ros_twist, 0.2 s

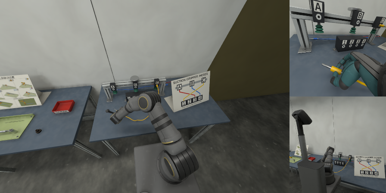R 509 307 53, 36 45 -82, 73 -68 -5, 4, tips 14 25 91, 15 46 92, 6 38 53. Base. Head -9 49. Camera 17 148 782, 65 -10 -75, -15 -99 0

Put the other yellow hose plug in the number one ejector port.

twist: {linear: {x: 0.071, y: -0.065, z: 0.017}, angular: {x: 0.00, y: 0.06, z: -0.71}}
gripper: {position: 0.000}
thumb: {thumb_x: 0.000, thumb_y: 0.000, thumb_z: 0.000}
index: {index_x: 0.000, index_y: 0.000, index_z: 0.000}
middle: {middle_x: 0.000, middle_y: 0.000, middle_z: 0.000}
cmd_vel: {linear: {x: 0.000, y: 0.000}, angular: {z: 0.00}}
head: {pan: 0.00, tilt: 0.00}
